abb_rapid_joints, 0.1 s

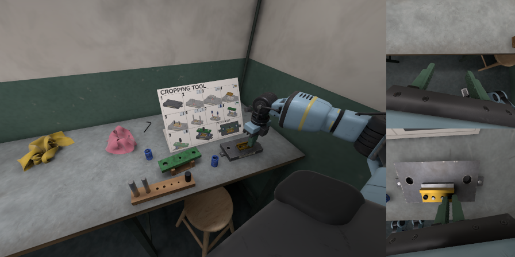R joints 75 77 -58 91 -98 84 13, 449 -534 62, -1 0 -100, -2 -100 0, 8. L joints 60 74 -35 127 -108 73 20, 461 330 146, 42 -20 -89, -44 -90 0, 68. Torso joints 426. Base. Head -32 39. Camera 176 -45 546, 66 -41 -63, -53 -85 0
T_ROB_R: MoveAbsJ [75.1,76.7,-57.7,91.0,-98.5,84.3,13.1], vmax, fine, tool0;
T_ROB_R: g_MoveTo 8.3;
T_ROB_L: MoveAbsJ [60.2,74.3,-34.9,127.1,-108.5,73.0,20.0], vmax, fine, tool0;
T_ROB_L: g_MoveTo 67.9;
Set_torso [425.9];
Set_base [0.0,0.0,0.0];
Set_head [-32.0,39.1];

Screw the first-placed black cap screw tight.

T_ROB_R: MoveAbsJ [74.6,76.7,-57.1,91.2,-98.5,84.3,26.3], vmax, fine, tool0;
T_ROB_R: g_MoveTo 0.3;
Set_base [0.0,-0.1,0.0];
